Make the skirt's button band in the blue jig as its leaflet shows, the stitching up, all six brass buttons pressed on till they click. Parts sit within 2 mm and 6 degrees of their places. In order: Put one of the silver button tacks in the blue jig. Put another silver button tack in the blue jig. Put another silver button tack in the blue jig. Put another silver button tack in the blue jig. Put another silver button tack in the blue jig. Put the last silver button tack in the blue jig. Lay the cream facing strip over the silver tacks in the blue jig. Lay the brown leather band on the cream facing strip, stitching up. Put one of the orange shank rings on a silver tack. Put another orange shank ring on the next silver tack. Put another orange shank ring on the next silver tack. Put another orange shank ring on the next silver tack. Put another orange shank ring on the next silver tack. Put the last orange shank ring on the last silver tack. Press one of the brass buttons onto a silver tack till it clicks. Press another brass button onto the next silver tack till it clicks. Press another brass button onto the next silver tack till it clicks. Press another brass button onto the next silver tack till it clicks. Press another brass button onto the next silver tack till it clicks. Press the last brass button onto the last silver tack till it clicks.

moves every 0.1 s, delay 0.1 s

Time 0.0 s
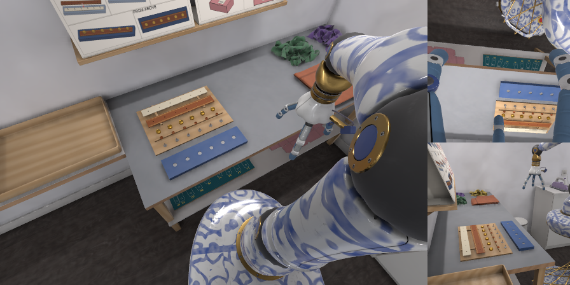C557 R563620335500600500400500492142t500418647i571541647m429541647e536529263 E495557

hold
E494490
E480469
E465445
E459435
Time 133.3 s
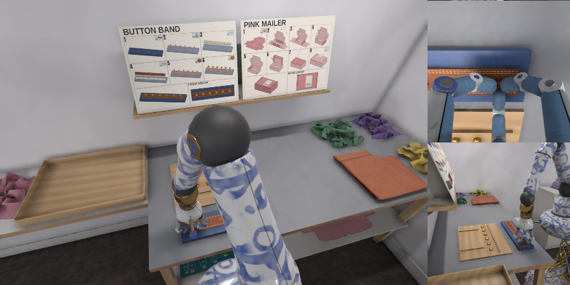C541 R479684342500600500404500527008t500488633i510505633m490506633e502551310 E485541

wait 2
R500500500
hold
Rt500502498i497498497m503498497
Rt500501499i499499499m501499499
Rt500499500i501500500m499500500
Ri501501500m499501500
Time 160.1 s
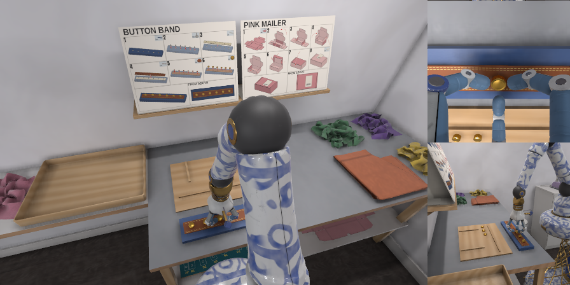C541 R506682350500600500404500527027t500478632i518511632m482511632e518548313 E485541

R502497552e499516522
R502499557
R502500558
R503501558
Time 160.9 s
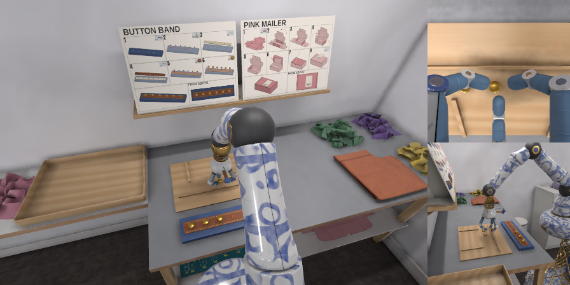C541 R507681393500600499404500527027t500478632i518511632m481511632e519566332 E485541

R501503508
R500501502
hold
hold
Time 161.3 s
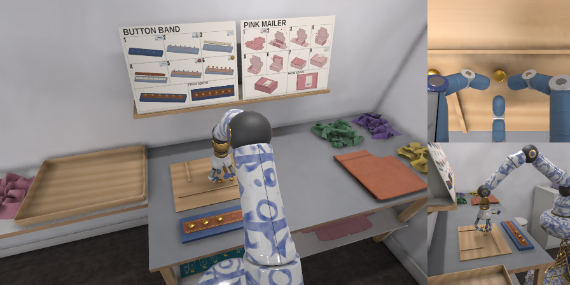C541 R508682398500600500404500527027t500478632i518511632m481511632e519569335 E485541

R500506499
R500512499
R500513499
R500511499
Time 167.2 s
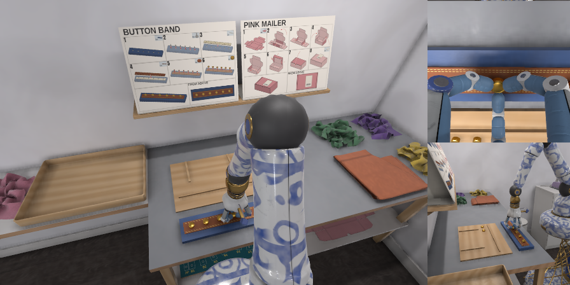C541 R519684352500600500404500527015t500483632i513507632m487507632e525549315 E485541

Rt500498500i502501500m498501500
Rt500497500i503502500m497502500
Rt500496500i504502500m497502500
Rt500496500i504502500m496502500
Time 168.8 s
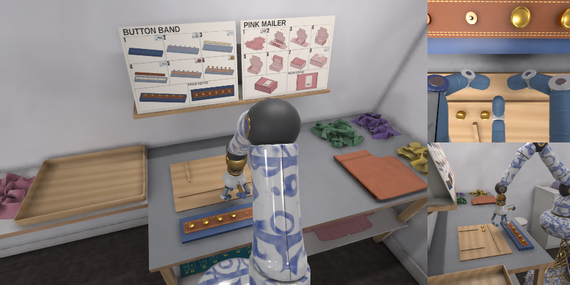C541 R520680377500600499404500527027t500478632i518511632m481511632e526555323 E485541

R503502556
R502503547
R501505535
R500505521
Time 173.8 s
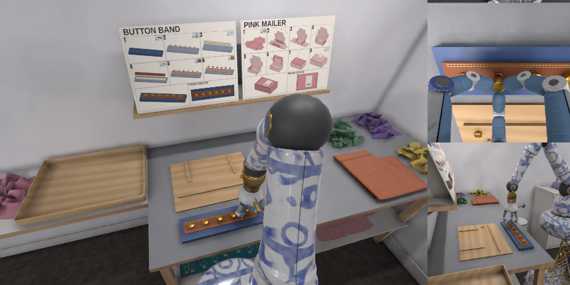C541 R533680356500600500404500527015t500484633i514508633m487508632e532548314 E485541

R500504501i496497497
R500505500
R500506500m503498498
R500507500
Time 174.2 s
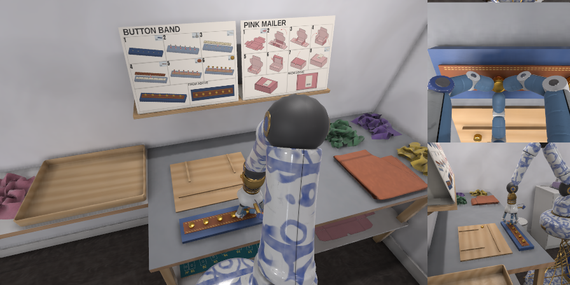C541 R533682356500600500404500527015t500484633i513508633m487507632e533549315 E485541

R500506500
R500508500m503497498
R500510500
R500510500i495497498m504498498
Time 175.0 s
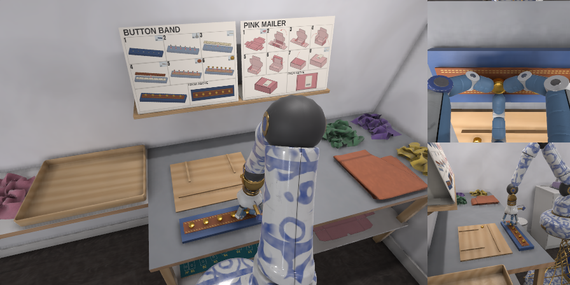C541 R533684356500600500404500527016t500484631i514508631m487508630e532550317 E485541

R500500500
hold
hold
Rt500502499i497498499m502499499
Rt500500499i499500500m500500499
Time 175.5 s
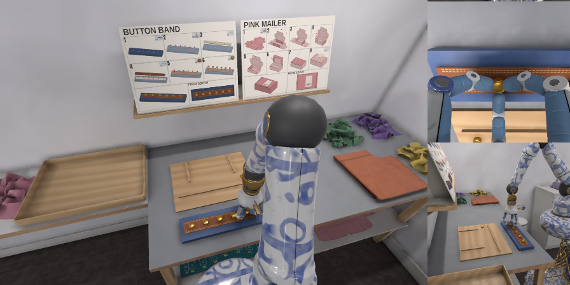C541 R533684356500600500404500527015t500484632i513508632m487508632e533550316 E485541

Rt500499500i501500500m499501500
Rt500498500i502501500m498501500
Rt500497500i503502500m497502500
Rt500496500i504502500m497502500
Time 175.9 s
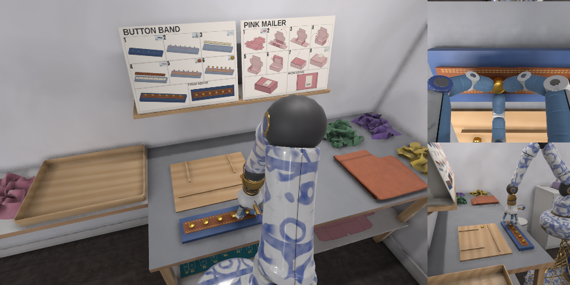C541 R533684356500600500404500527016t500484632i514508631m486508631e533550317 E485541

Rt500495500i504503500m497502500
Rt500497501i503502501m497501501
Rm498501501
hold
R500498500
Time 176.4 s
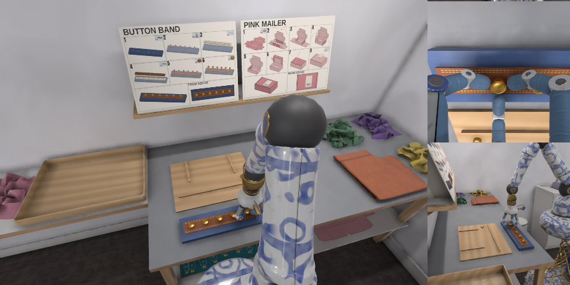C541 R533684356500600500404500527027t500478632i518511632m482510632e533550317 E485541

R500494500
R500491509
R501491526
R501494542
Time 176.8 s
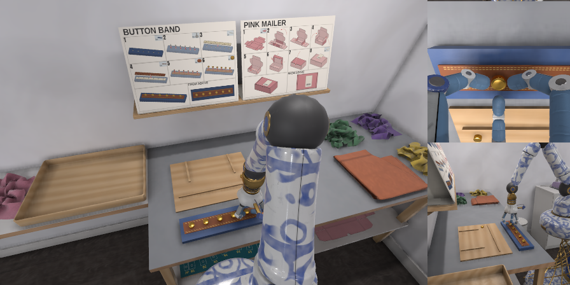C541 R533682357500600500404500527027t500478633i519511633m482510632e533549316 E485541

R502498552e498518523
R502500556
R501500558
R501501557
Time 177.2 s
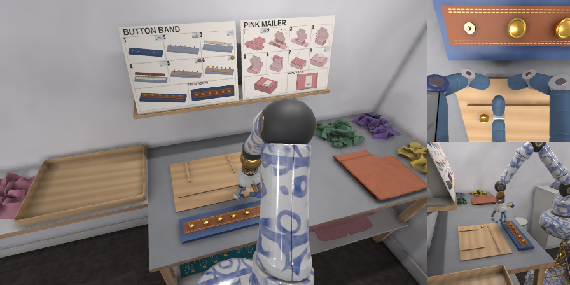C541 R533680377500600499404500527027t500478633i519511633m482510632e532556324 E485541

R502502555
R502503548
R501505535
R500505520
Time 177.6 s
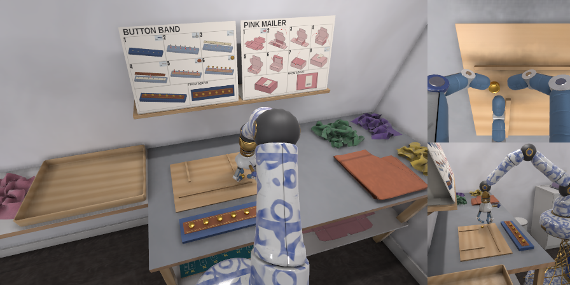C541 R534680400500600499404500527027t500478633i519511633m482510632e533569335 E485541

R500503509
R500501502
hold
hold
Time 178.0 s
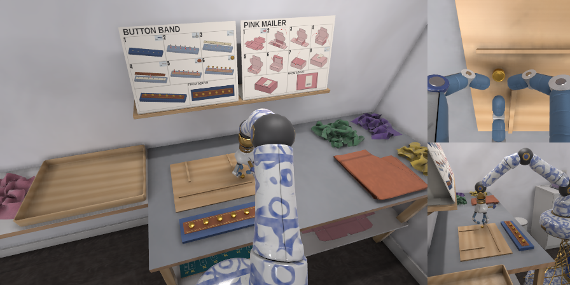C541 R534682405500600499404500527027t500478633i519511633m482510632e533573338 E485541

R500506499
R501512498
R501514499
R500512500
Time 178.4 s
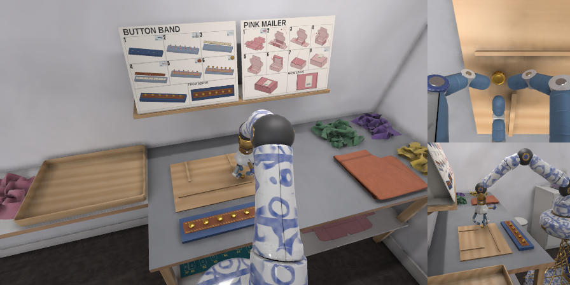C541 R534683405500600500404500527027t500478633i519511633m482510632e533574339 E485541

R500508500
R500505499
hold
R500501500
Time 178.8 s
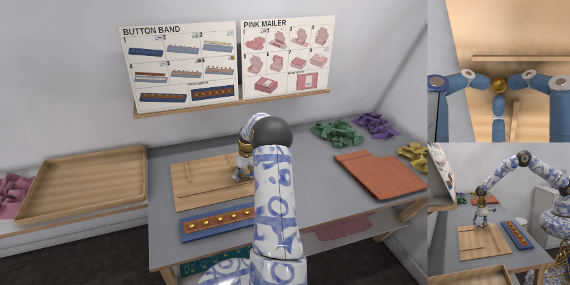C541 R535688405500600500404500527027t500478633i519511633m482510632e533576340 E485541

hold
hold
Rt500504500i498498500m502499500
Rt500506500i496497500m504498500
hold
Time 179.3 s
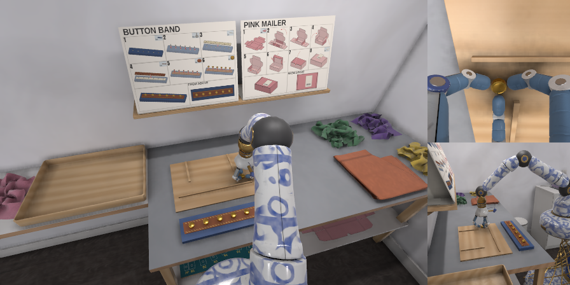C541 R535689405500600500404500527025t500480633i518510633m482510632e533576340 E485541

Rt500504500i495498500m504498500
Rt500504500i495498500m504498500
Rt500504500i495498500m504498500
Rt500500499i498499498m502499499
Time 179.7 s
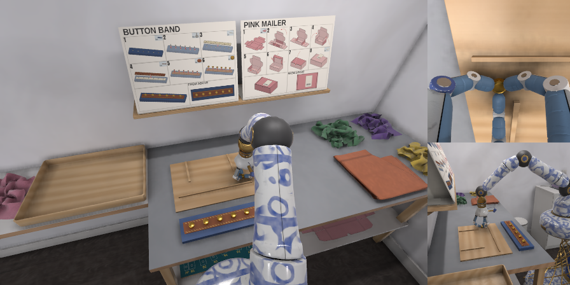C541 R535688405500600500404500527016t500485633i514508633m486508633e533576340 E485541

Rt500502497i495497496m504497496
R500500500
R500496500i496498497m504498497
R500490498
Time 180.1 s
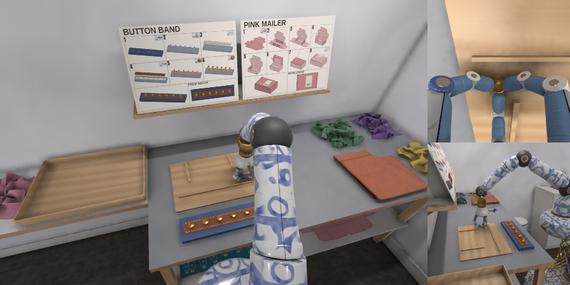C541 R535688405500600500404500527015t500484632i513507632m486508632e533576340 E485541

R502480490
R505473479
R510479464
R513490452
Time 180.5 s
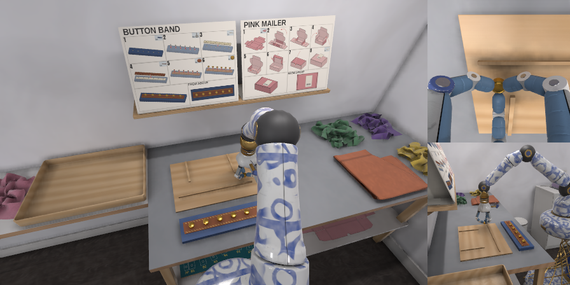C541 R536680399500600501404500527015t500485632i513508632m487508632e534569336 E485541

R514497445
R514498443
R514499445
R513500448
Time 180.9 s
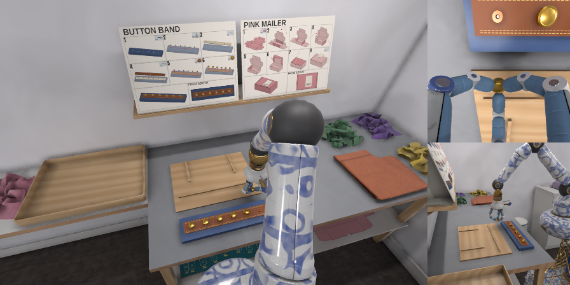C541 R542678376500600501404500527015t500485632i513508632m487508632e537556324 E485541

R510500459
R507499472
R504500485
Ri497497498m503498498
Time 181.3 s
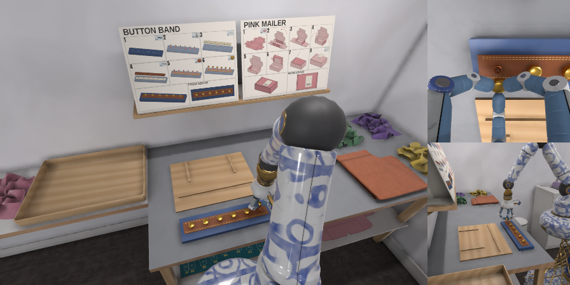C541 R545678361500600501404500527015t500485632i513508632m487508632e539549315 E485541

R500500500
hold
R500500500
R501503498
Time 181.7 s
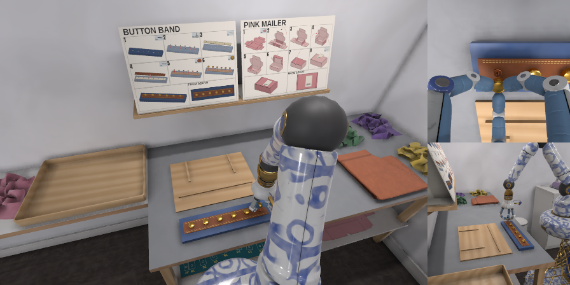C541 R546679360500600500404500527015t500484632i513507632m487508632e539549314 E485541

R502506495
R502506496
R501505498
R500505500
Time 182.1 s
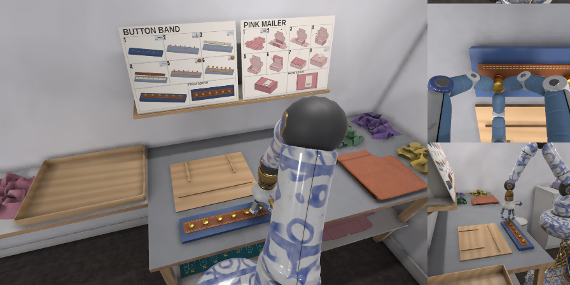C541 R546681359500600500404500527015t500484632i513507632m487508632e540550315 E485541

R500505500
R500505500
R500506500
R500506500
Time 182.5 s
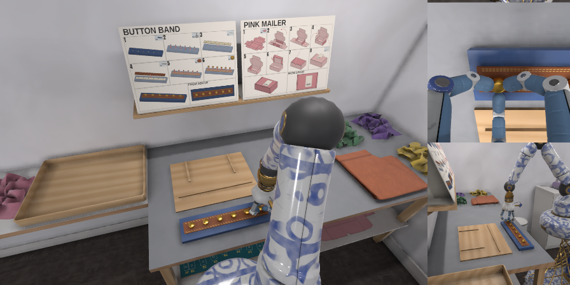C541 R546683359500600500404500527015t500484632i513507632m487508632e540551317 E485541

R500508500
R500509500
R500510500
R500510500
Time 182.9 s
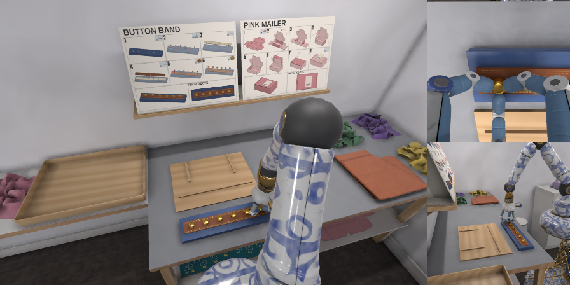C541 R546684359500600500404500527016t500484631i514507631m486508631e540552318 E485541

R500509500
R500504500
R500500500
R500500500
hold
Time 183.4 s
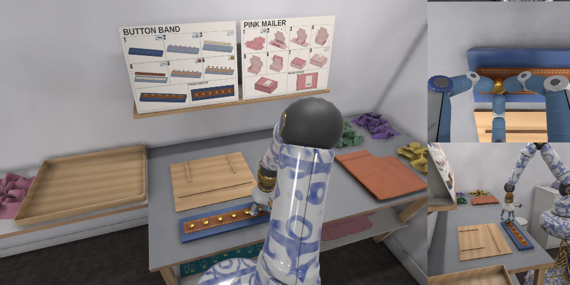C541 R546684359500600500404500527016t500484631i514508631m486508631e540551318 E485541

hold
R500501500t500501499i498499499m502499499
R500500500t500500499i499500500m501500500
Rt500499500i501501500m499501500
Rt500498500i502501500m498501500
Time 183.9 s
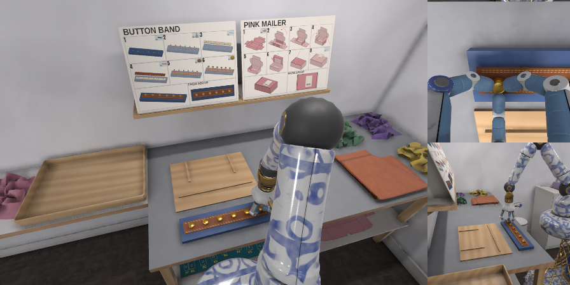C541 R546683359500600500404500527015t500484631i513507632m486508632e540551317 E485541

Rt500497500i503502500m497502500
R500498500t500496500i504502500m497502500
R500494500t500489501i508505500m492504500
R500488500t500483502i512507502m488507502
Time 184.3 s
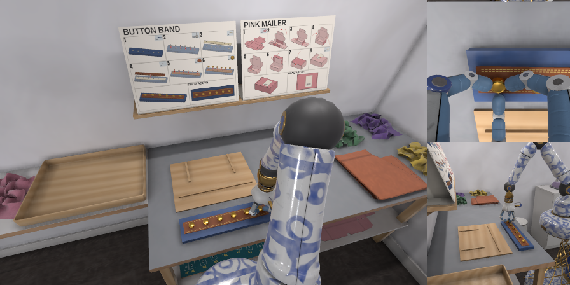C541 R546683359500600500404500527022t500481631i516509631m484510631e540551317 E485541

R500478500t500485506i515509508m484509508
R500467500t500484513i517510514m485509513
R499457500t500485512i514509512m488507511
R494454500t500489508i510506508m490506508
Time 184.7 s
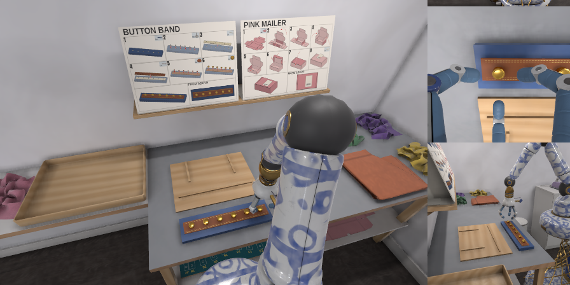C541 R546672359500600500404500527062t500461641i534520642m466519641e539547311 E485541

R479464498
R464476497t500498501
R454488496
R451496495t500499500
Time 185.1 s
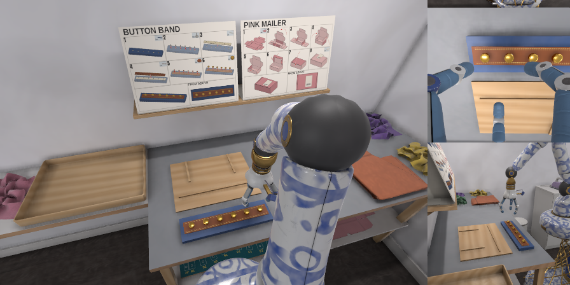C541 R536658358501600500404501527079t500453647i541524647m459524647e534540299 E485541

R452500495
R456501495
R466500496
R476500498
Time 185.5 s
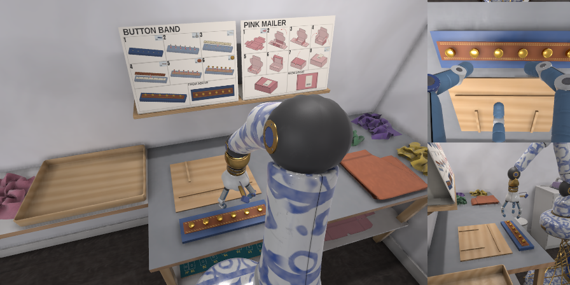C541 R516658356501600500404501527080t500452647i541524647m459524647e528540298 E485541

R488500499
hold
R500500500
hold
